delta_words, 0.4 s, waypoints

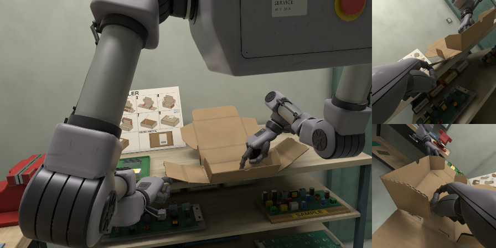R 226 413 915, -8 100 -2, -99 -8 -13, 0, tips 32 78 94, 26 110 121, 5 40 64, -11 37 59, -27 36 54. L -106 436 762, 16 80 58, -22 60 -77, 0, tips 33 -78 95, 26 -110 121, 5 -40 64, -11 -37 59, -27 -36 54. Base. Camera 1268, -2 25 97, 100 8 0

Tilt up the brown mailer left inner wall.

R right 4 down 11 near 2 tipaway 1 tipright 3t501501501i498478505m500500500r500500501l500500501 L right 15 up 60 away 11 tipnear 5 cw 10 tipleft 2t500500500i500499499m500500500r500501501l500500501 B500500500
